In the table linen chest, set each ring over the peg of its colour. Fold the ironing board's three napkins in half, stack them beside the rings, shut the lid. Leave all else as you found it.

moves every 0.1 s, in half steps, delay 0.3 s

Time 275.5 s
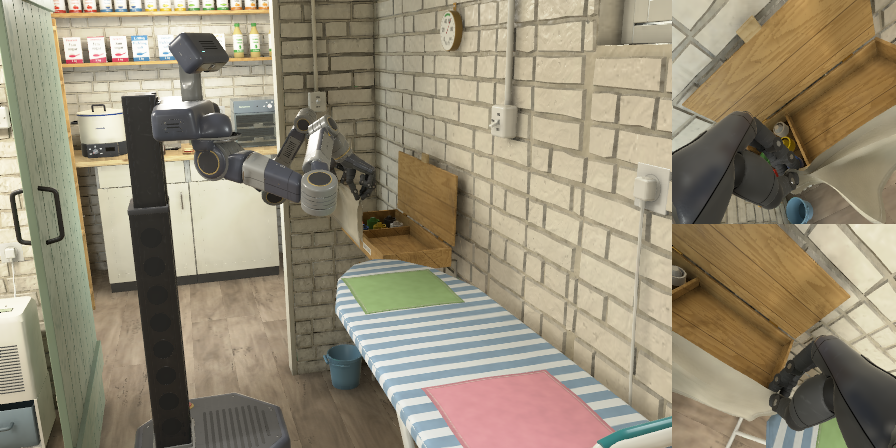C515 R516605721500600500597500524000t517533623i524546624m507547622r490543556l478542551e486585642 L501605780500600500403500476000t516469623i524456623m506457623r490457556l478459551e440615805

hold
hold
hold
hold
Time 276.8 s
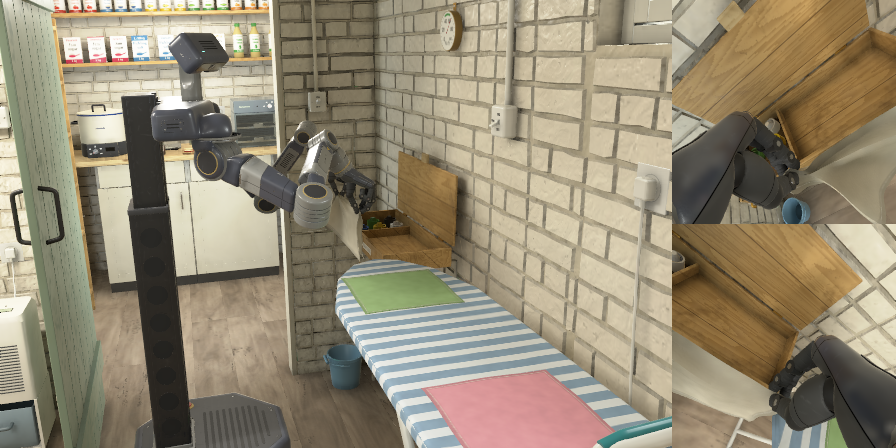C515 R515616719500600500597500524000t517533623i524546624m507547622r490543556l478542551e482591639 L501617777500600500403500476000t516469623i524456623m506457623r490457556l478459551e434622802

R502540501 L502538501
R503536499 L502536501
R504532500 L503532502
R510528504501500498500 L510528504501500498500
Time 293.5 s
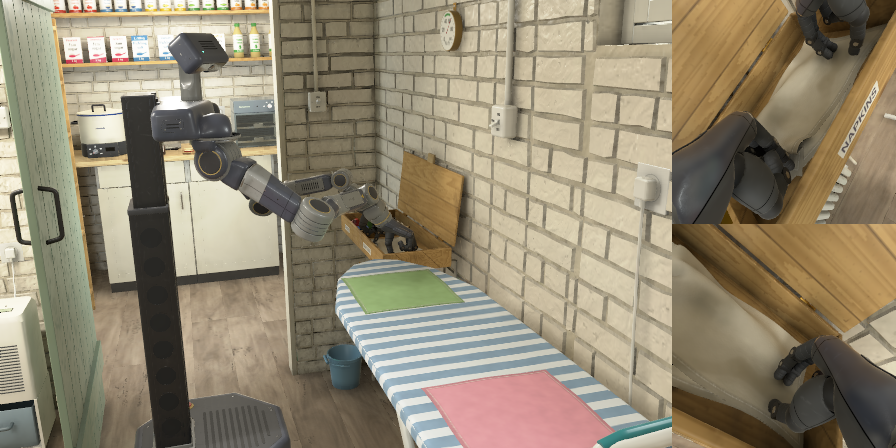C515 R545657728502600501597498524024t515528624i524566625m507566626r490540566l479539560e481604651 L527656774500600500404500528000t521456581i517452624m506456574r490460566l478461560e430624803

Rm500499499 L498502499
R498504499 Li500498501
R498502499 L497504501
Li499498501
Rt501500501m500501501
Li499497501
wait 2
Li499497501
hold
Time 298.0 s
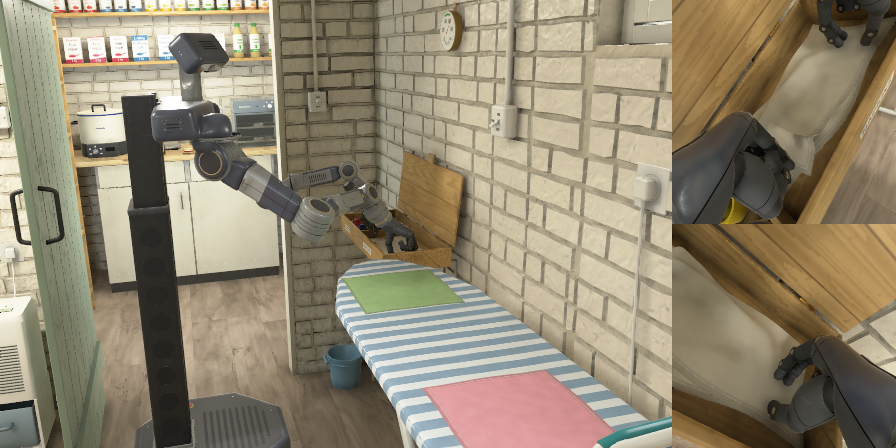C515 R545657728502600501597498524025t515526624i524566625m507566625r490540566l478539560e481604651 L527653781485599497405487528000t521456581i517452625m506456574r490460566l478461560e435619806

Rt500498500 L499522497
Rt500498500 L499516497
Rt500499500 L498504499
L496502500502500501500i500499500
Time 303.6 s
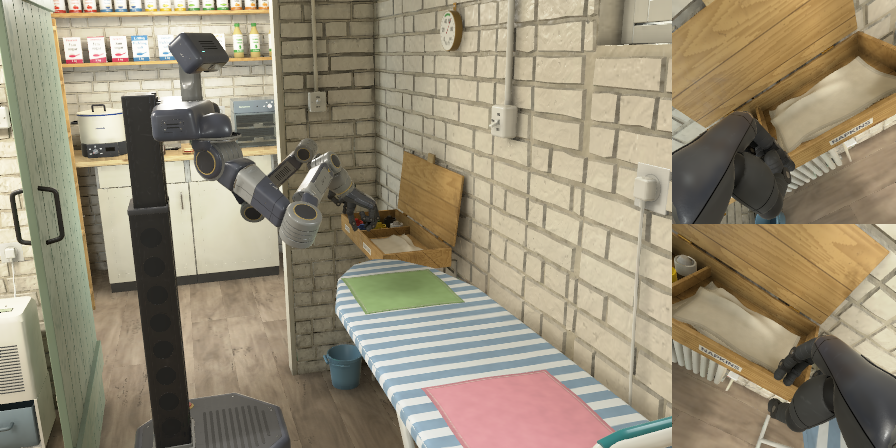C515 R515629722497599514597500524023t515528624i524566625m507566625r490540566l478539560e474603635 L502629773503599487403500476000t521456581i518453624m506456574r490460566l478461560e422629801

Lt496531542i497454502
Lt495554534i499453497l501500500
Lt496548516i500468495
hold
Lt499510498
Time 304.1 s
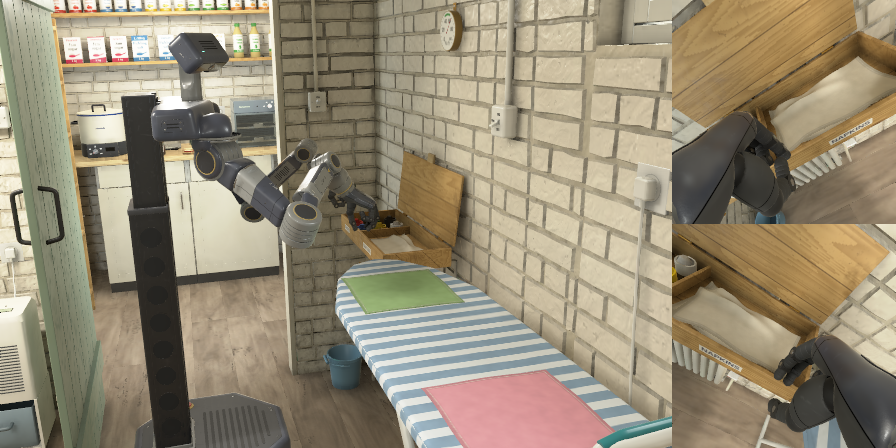C515 R515629722497599514597500524023t515528624i524566625m507566625r490540566l478539560e474603635 L502629773503599487403500476007t519463608i515426629m506456574r490460566l478461560e422629801

hold
hold
Rt500498501i500502501m500499499
Rt499490502i499512503m499492494
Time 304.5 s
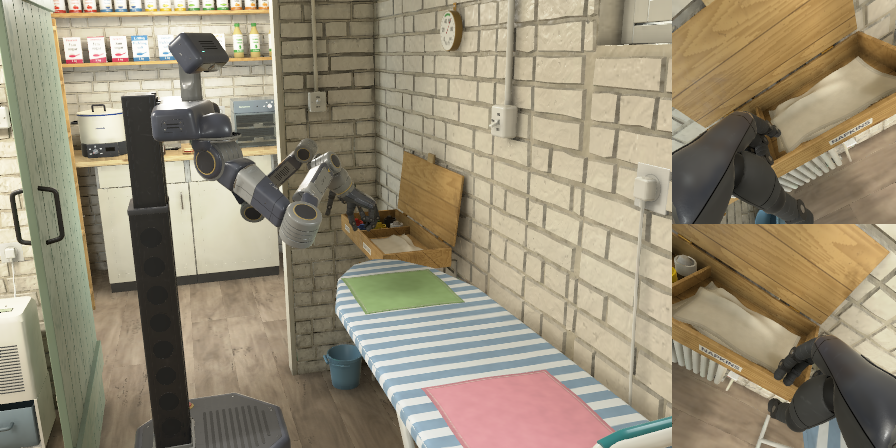C515 R515629722497599514597500524023t515528624i524566625m507566625r490540566l478539560e474603635 L502629773503599487403500476070t515511623i515396624m506456574r490460566l478461560e422629801

Rt499477502i497526502m498479476
Rt500467499i494529499m499479461
Rt501472497i495526496m500488460
Rt501481496i497516496m500498477
Ri496508498m501499490
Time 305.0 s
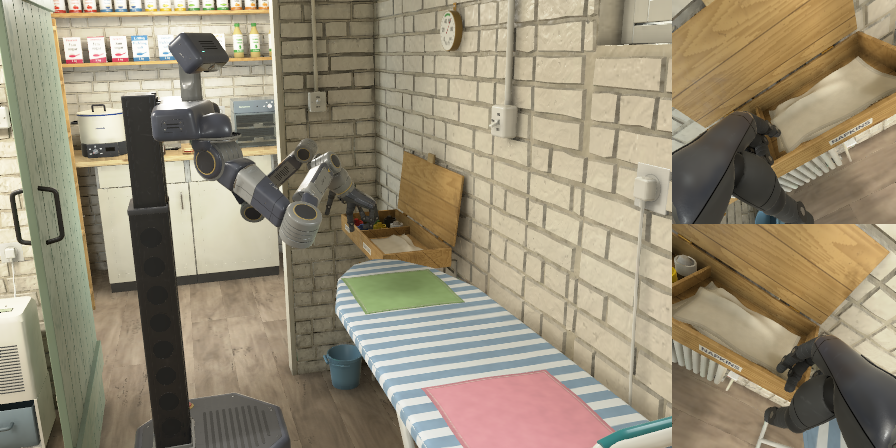C515 R515629722497599514597500524040t514512627i522585628m506550609r490540566l478539560e474603635 L502629773503599487403500476071t515512623i515396624m506456574r490460566l478461560e422629801

Rt500496499i497503499m501500495
hold
hold
hold
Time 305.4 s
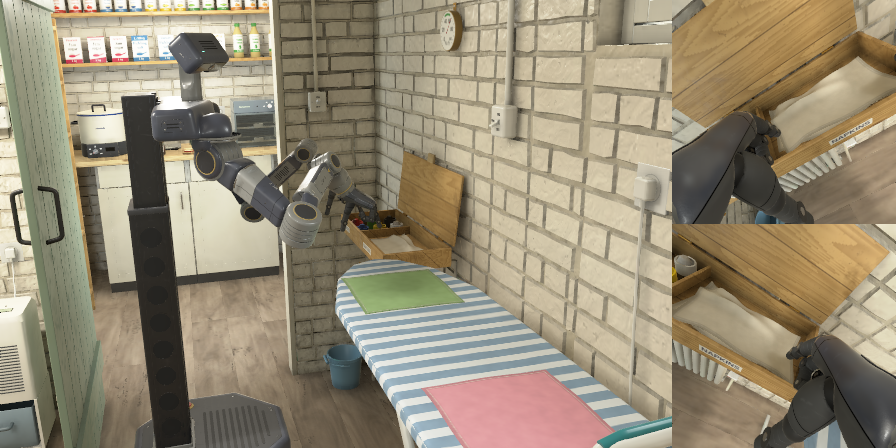C515 R515629722497599514597500524071t515488623i516606624m506543577r490540566l478539560e474603635 L502629773503599487403500476071t515512623i515396624m506456574r490460566l478461560e422629801

hold
B500497500
B500490500
B500481500
R500500493500500500500 B500472500
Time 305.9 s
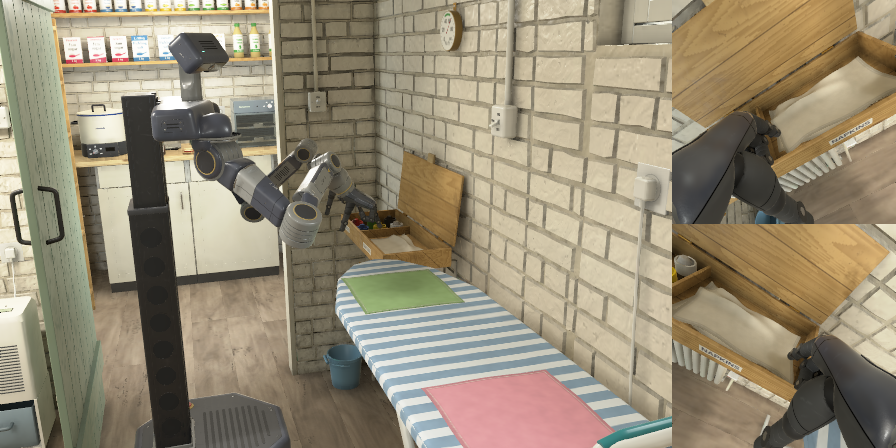C515 R515629722497599514597500524072t515488623i515606624m506543574r490540566l478539560e474603635 L502629773503599487403500476071t515512623i515396624m506456574r490460566l478461560e422629801

B500464500
B500457500
B500451500
B500446500
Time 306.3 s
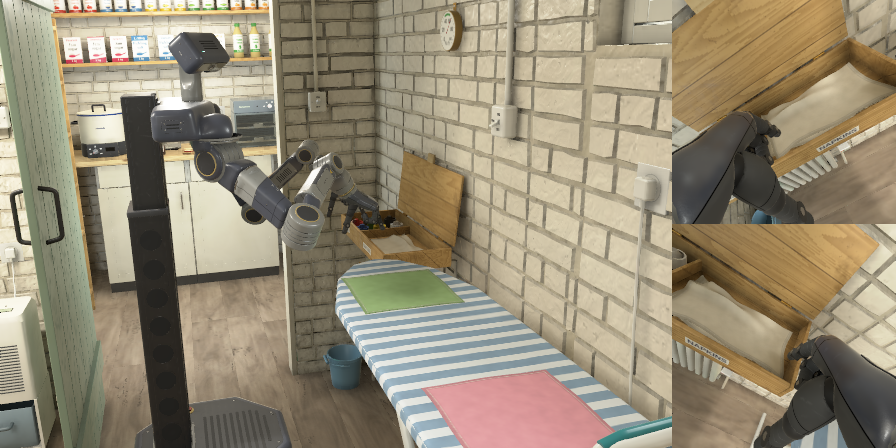C515 R517629713497599513597500524072t515488623i515606624m506543574r490540566l478539560e476603628 L504629764503599486403500476071t515512623i515396624m506456574r490460566l478461560e424629794

B501442499
B501438499
B500435500
B500433500
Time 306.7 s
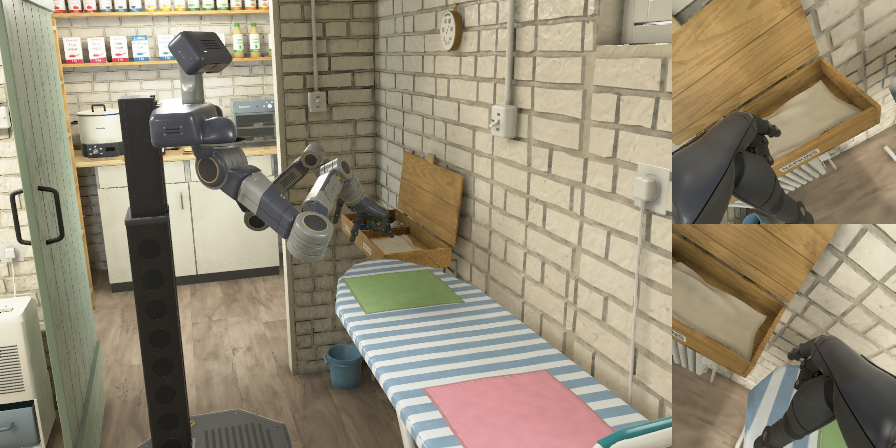C515 R523629691497599513597500524072t515488623i515606624m506543574r490540566l478539560e481603607 L510629742503599486403500476071t515512623i515396624m506456574r490460566l478461560e429629773

B500433500
B500434500
B500435500
B501438499
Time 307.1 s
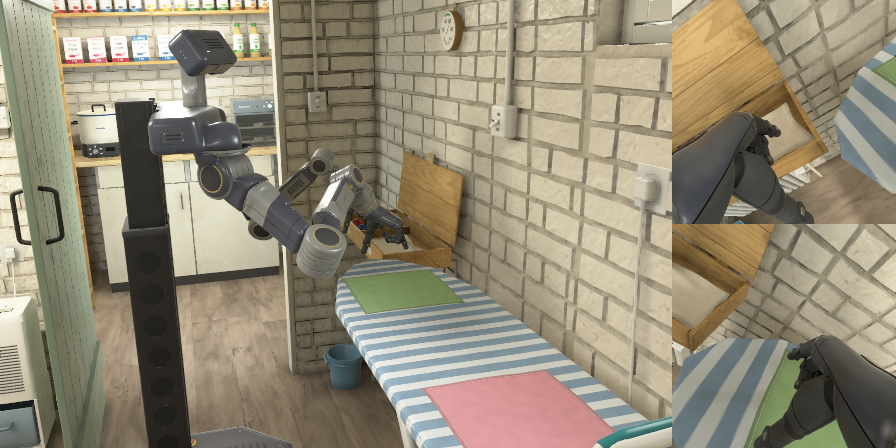C515 R530629663497599513597500524072t515488623i515606624m506543574r490540566l478539560e488603580 L517629713503599487403500476071t515512623i515396624m506456574r490460566l478461560e436629745

B501443499
B500448500
B500453500
B500459500
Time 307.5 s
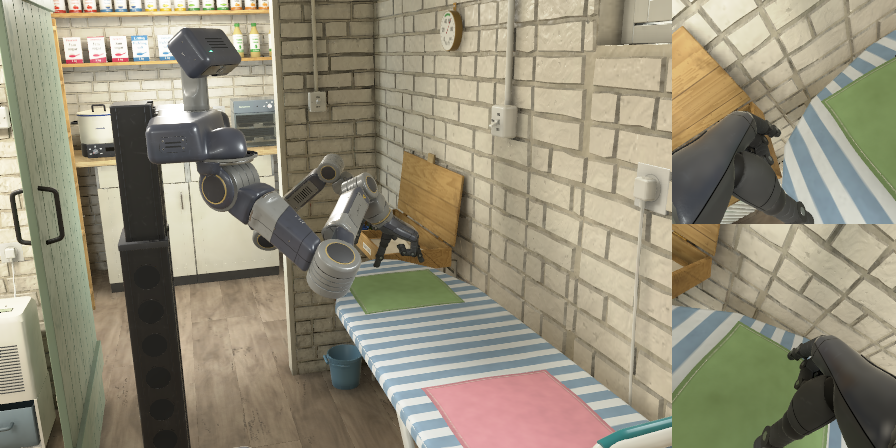C515 R537629635497599514597500524072t515488623i515606624m506543574r490540566l478539560e495603551 L525629685503599487403500477071t515512623i515396624m506456574r490460566l478461560e444629717

B500467500
B500475500
B500483500
B500492500
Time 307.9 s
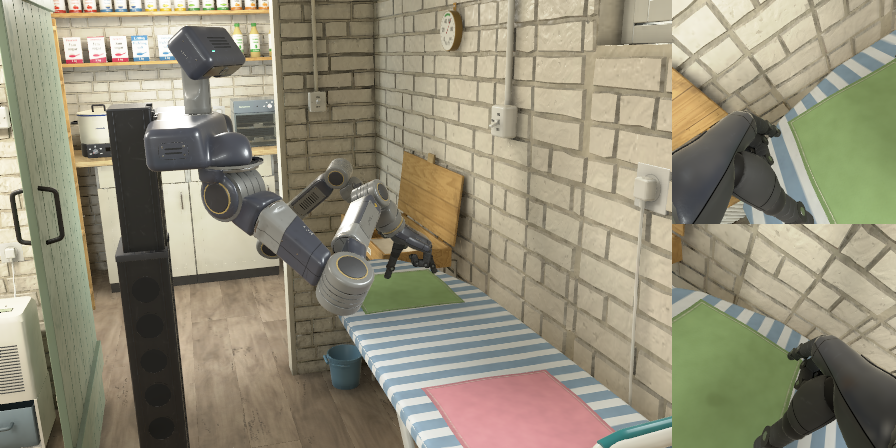C515 R542629615496599514597500524072t515488623i515606624m506543574r490540566l478539560e500603531 L529629666503599487403500476071t515512623i515396624m506456574r490460566l478461560e449629697

hold
hold
hold
hold
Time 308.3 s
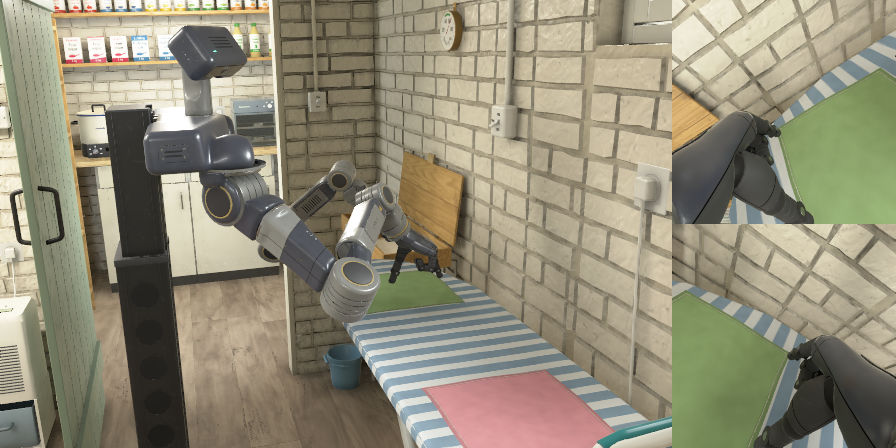C515 R544629609496599514597500524072t515488623i515606624m506543574r490540566l478539560e503603523 L531629660503599487403500476071t515512623i515396624m506456574r490460566l478461560e451630689

hold
hold
hold
hold
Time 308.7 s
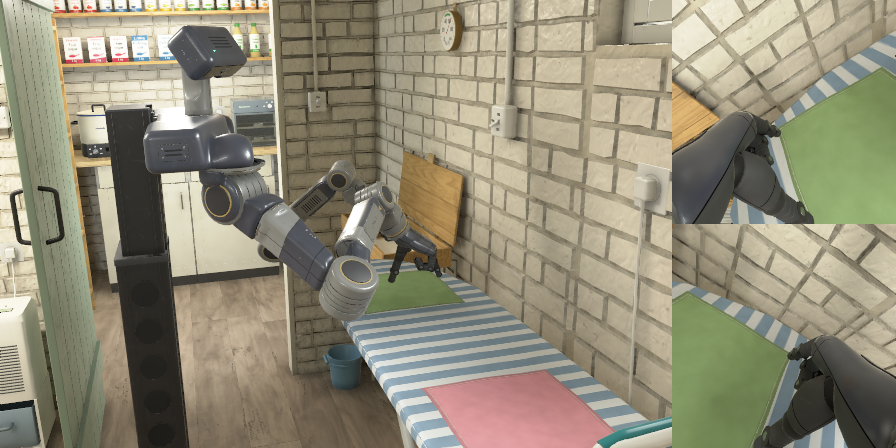C515 R543629610497599513597500524072t515488623i515606624m506543574r490540566l478539560e502603523 L531629661503599487403500477071t515512623i515396624m506456574r490460566l478461560e451629689

hold
hold
hold
hold
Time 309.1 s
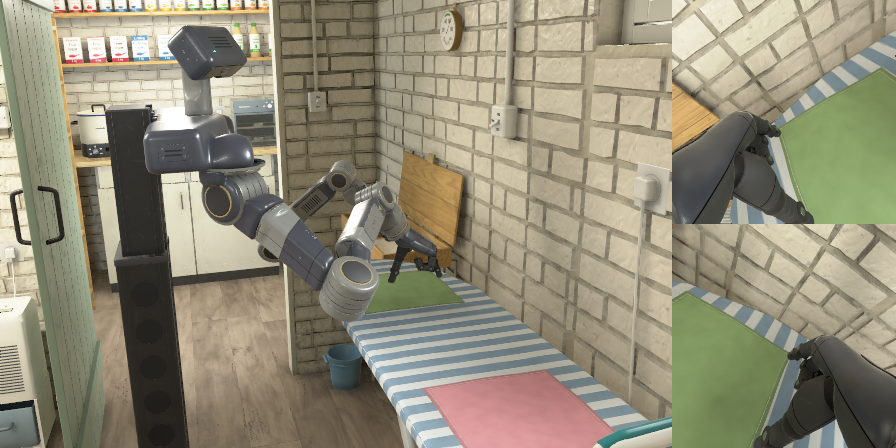C515 R544629610497599513597500524072t515488623i515606624m506543574r490540566l478539560e502603523 L531629661503599487403500477071t515512623i515396624m506456574r490460566l478461560e451629689

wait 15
R494510501t500510502i500495502 L497510501t500490501i500506501
R492520502501502498500t500516502i500488502 L496520500t500484501i500512501
R492524502t500515501 L495526497501502498500t500485501i500512501
R492524502t500510500i500488500 L497524498t500488500i500508499
R493524503t500509499i500490499 L497526498t500487500i500508499
R494524501501502498500t500511500i500489500 L497526501499500497500t500494500i500510500
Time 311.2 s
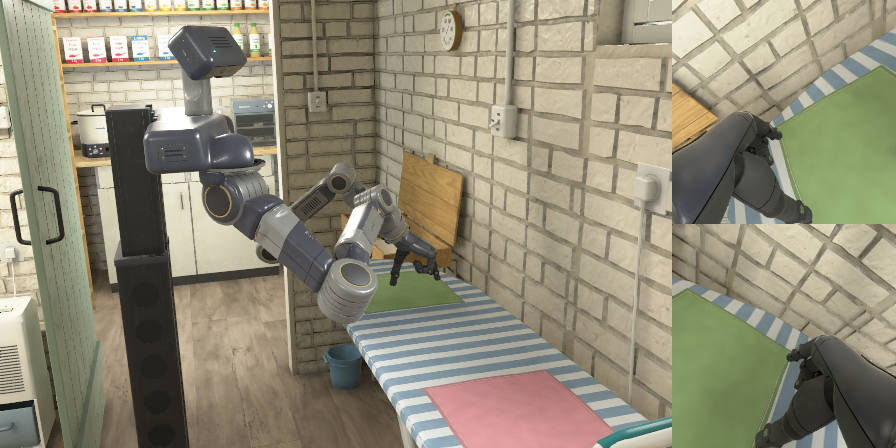C515 R543632610497599514597500523060t515496625i515600625m506543574r490540566l478539560e501604523 L531631661503599486403500476058t515503624i515403626m506456574r490460566l478461560e449631688

R496524500t500505500i500489500 L497524501t500495500i500510500
R496524500t500504500i500494500 L496524500t500497500i500505500
R497524501t500502500i500496500e494506499 L497524501i500504500
R500522500e496504500 L500524500t500497500i500502500
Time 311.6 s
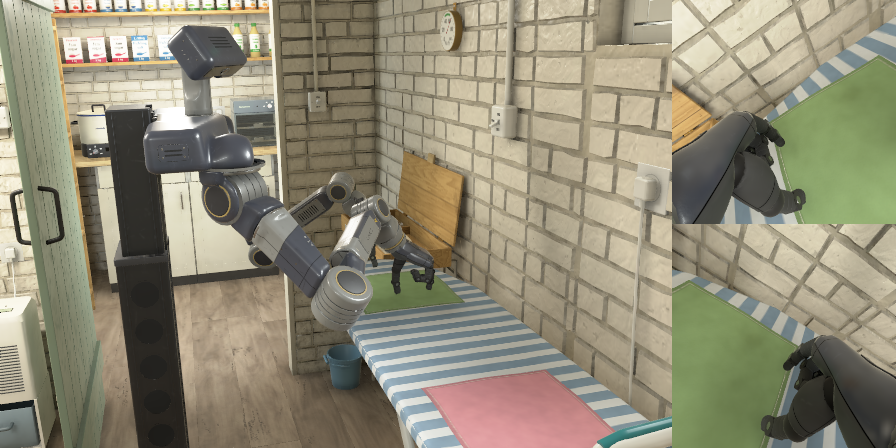C515 R542637610498599514597499522039t515510624i515585625m506543574r490540566l478539560e498608523 L531637660504599487403501477037t515488624i515415625m506456574r490460566l478461560e444634685

R500512500t500501500i500497500e497502498 L498514499t501495499i501507499m500500499r500500499l500500499
R497504501t500509499i501489499m500500498r500500498l500500498 Lt500499500i500501500m500501500r501500500l501500500
Rt500502500i500497500m499500500r500500499l501500500 L497498501i500499500m500500501r501500500
Ri500503500m500500501 Lm500500501r500500501
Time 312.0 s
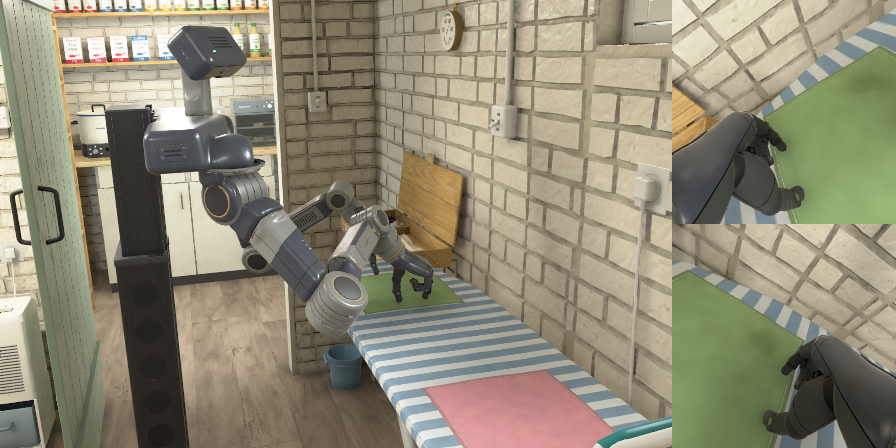C515 R542643610498599514598499522032t515514625i515578625m506543574r490540566l478539560e496610523 L530643660505599487403502478031t515485624i515422625m506456574r490460566l478461560e440636683

Rr500500501l500500501
Rt500498500 Lr499500500
L499500502
R500500500
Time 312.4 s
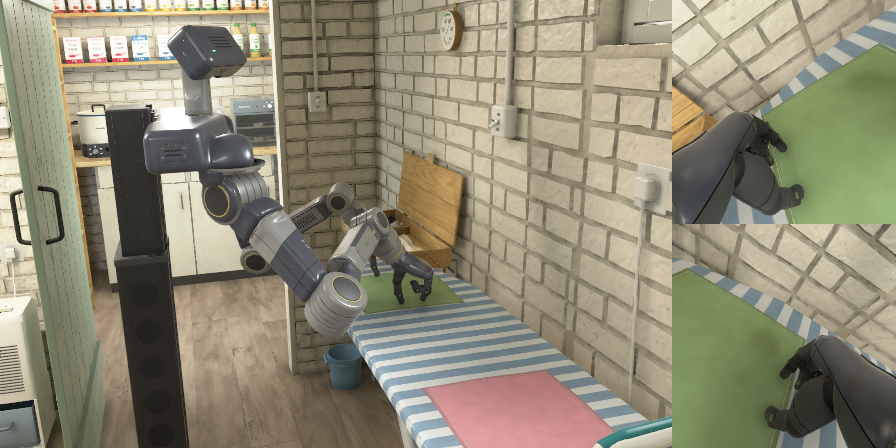C515 R542643610498599514598499522026t515518624i515574625m506543574r490540565l479539559e496610522 L530643660505599487403502477029t515484624i515423625m506457575r491460566l479461560e440636683

L499498502
hold
hold
hold
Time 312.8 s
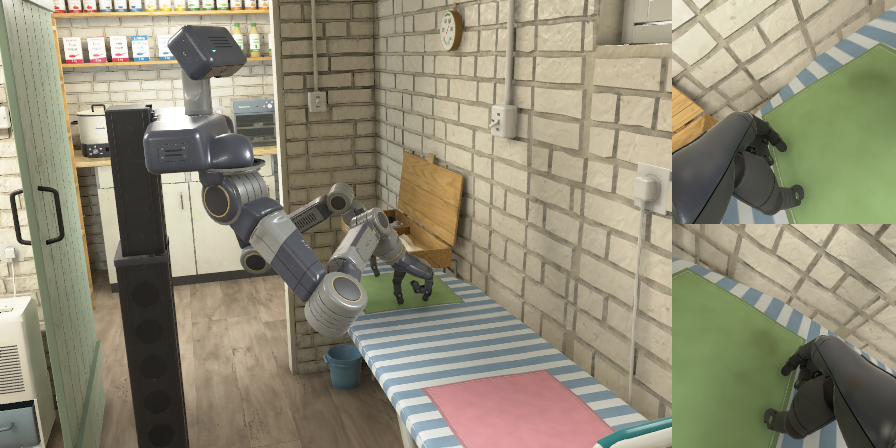C515 R542644610498599514598499522029t515516624i515577625m506543574r490540566l478539560e496610523 L530643660505599487403502477030t515484624i515423625m506457575r490460566l479461560e440636683

L498500499
R497502501 L498504499
R497504501 L498506499
R500506500 L497504501
R500506500 L498504499
R497508501 L498508499
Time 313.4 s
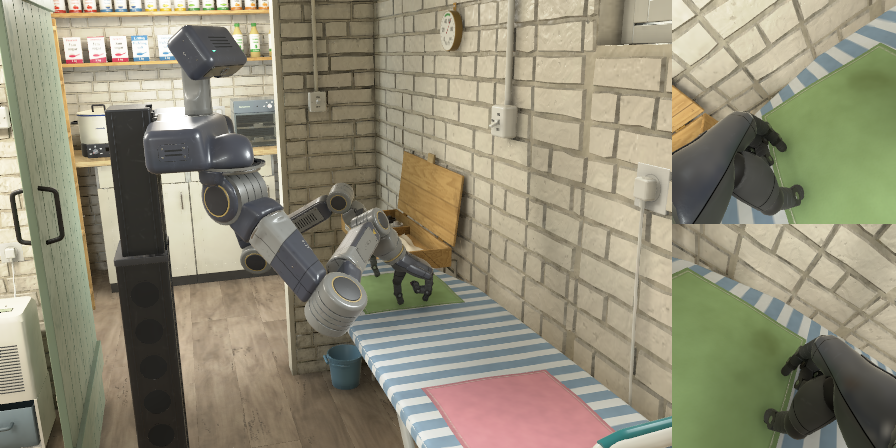C515 R542644611498599514598499522029t515516624i515577625m506543574r490540566l478539560e496610523 L531644660505599487403502477030t515484624i515423625m506457575r490460566l479461560e440636683

hold
L500506500
hold
R500506500499500497500 Lt500501500
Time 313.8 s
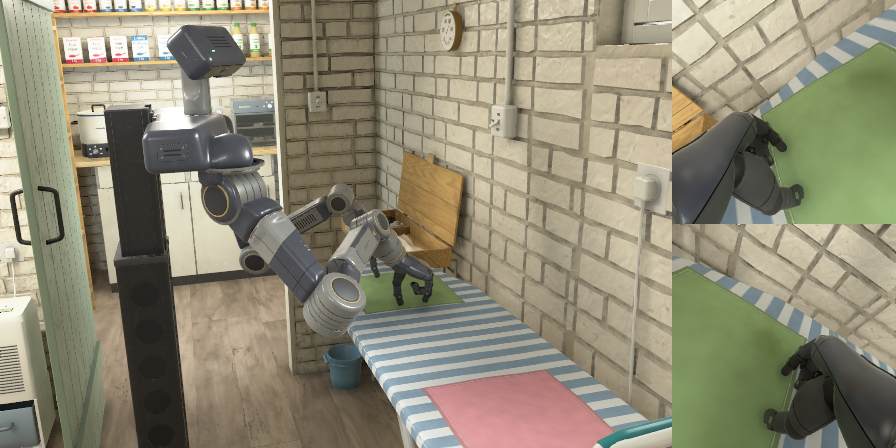C515 R542644611498599515598499522029t515516624i515577625m506543574r490540566l478539560e496610523 L530644660505599487403502477029t515484624i515423625m506457575r490460566l479461560e439636682

hold
hold
R499506502t500505500i500496500 Lt500496500i500504500
R499504502 Li500505500
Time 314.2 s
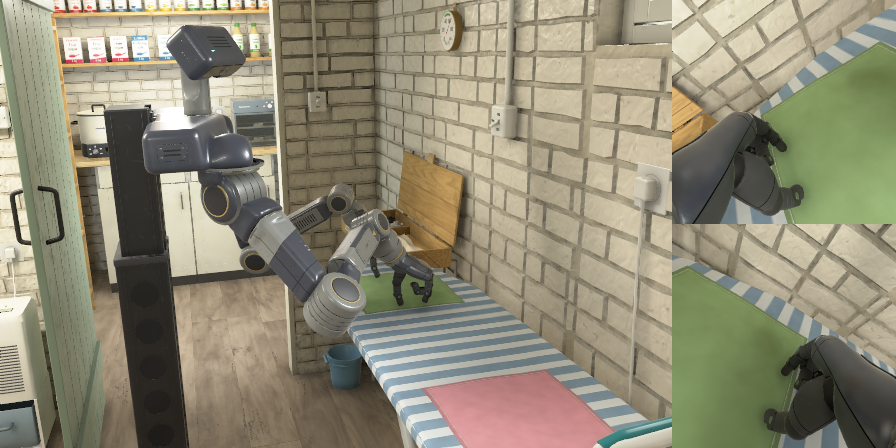C515 R542644611498599514598499522030t515516624i515577625m506543574r490540566l478539560e496610523 L531644660505599487403501477030t515484624i515423625m506457575r490460566l479461560e440636683

Ri500495500 Lt500495500
Rt500505500i500496500 L500504500i500505500
Ri500496500 L500504500501500498500t500495500i500504500
Rt500505500i500496500 Li499505500
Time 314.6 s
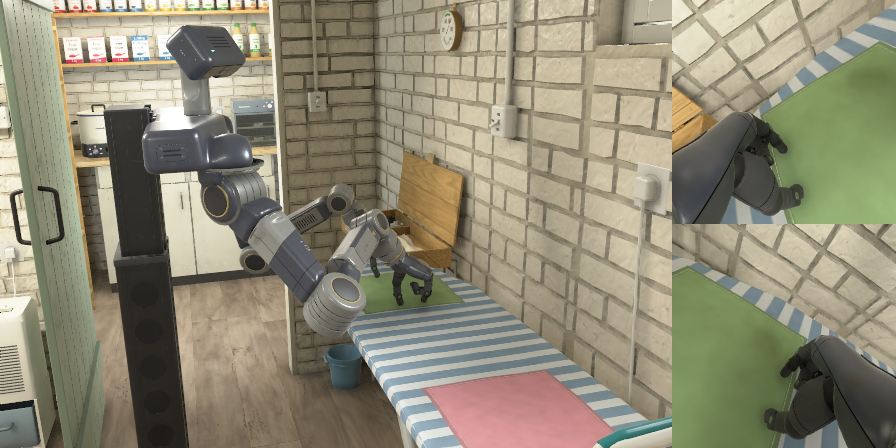C515 R542644611498599514598499522027t515516624i515574625m506543574r490540566l478539560e496610523 L530644660504599487403501478027t515483624i515426625m506457575r490460566l479461560e440636683

R500504500t500501500i499496500 Lt500499500i499505500
Ri499496500 Li500505500
Ri500495500 Li500505500
Ri500495500 Lt500499500i500505500
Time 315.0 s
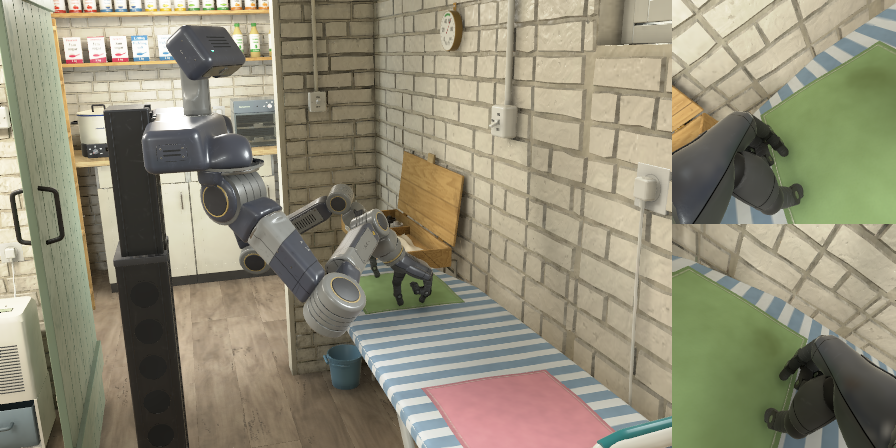C515 R542644611498599514598499522025t515517625i516570625m506543574r490540566l478539560e496610523 L530644660505599487403502478024t515483624i515430625m506457575r490460566l479461560e440636682

Ri500495500 Li500505500
Ri500495500 Li501506500
Ri501495500 Li501506500
Ri501494500 Li501506500
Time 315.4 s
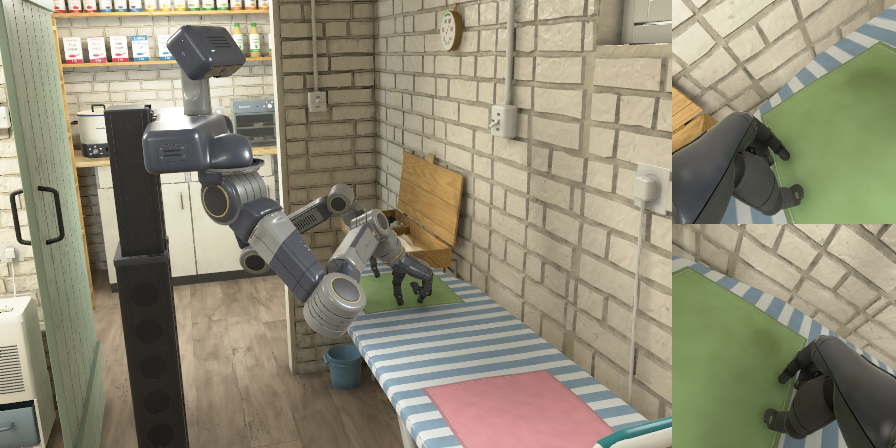C515 R542644611498599514598498522023t515516624i515564625m506543574r490540566l478539560e496611523 L530644660505599487403502478022t515484624i515437626m506457575r490460566l479461560e440636682

Ri501494500 Li500506500
Ri500494500 Li500506500
Ri501494500 Li501506499
Ri501494499 Li501506498
